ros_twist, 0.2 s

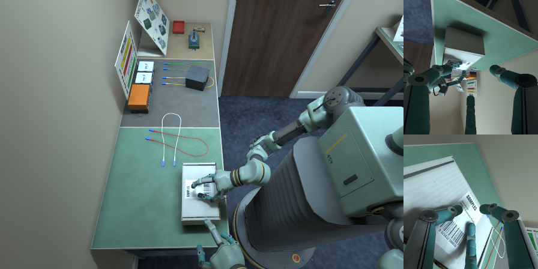R 543 -13 957, 82 1 -57, 29 -87 41, 38, tips 0 -26 146, 24 14 147, -23 15 147. L 514 173 1045, 33 -68 -66, 66 66 -35, 80, tips 0 48 147, 42 -24 147, -41 -24 147. Base. Camera 577 277 1774, -5 -55 -83, -100 3 4

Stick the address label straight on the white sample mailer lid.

right_twist: {linear: {x: -0.016, y: 0.001, z: 0.053}, angular: {x: 0.00, y: 0.00, z: 0.00}}
right_gripper: {position: 0.040}
right_thumb: {thumb_x: 0.000, thumb_y: 0.000, thumb_z: 0.000}
right_index: {index_x: 0.000, index_y: 0.000, index_z: 0.000}
right_middle: {middle_x: -0.005, middle_y: 0.002, middle_z: -0.003}
left_twist: {linear: {x: 0.002, y: 0.000, z: -0.001}, angular: {x: 0.00, y: 0.00, z: 0.00}}
left_gripper: {position: 0.081}
left_thumb: {thumb_x: 0.000, thumb_y: 0.000, thumb_z: 0.000}
left_index: {index_x: 0.000, index_y: 0.000, index_z: 0.000}
left_middle: {middle_x: 0.000, middle_y: 0.000, middle_z: 0.000}
cmd_vel: {linear: {x: 0.000, y: 0.000}, angular: {z: 0.00}}
